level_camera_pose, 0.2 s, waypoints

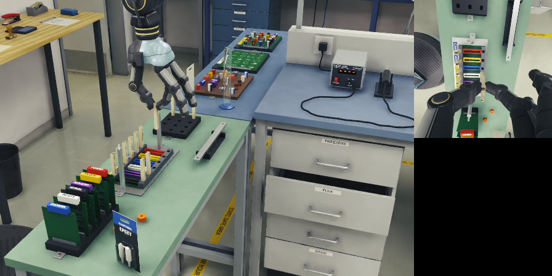R -139 529 1231, 6 100 -2, 94 -6 -33, 1, tips 0 -13 175, 30 94 176, 0 11 177, -30 95 176. Camera 1470, 0 46 89, 100 0 0
R465632558506600498594494467001t500500500i500500500m500500500r500500500

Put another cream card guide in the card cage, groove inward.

R464639549506600498594494467000t500527484i500501500m500456471
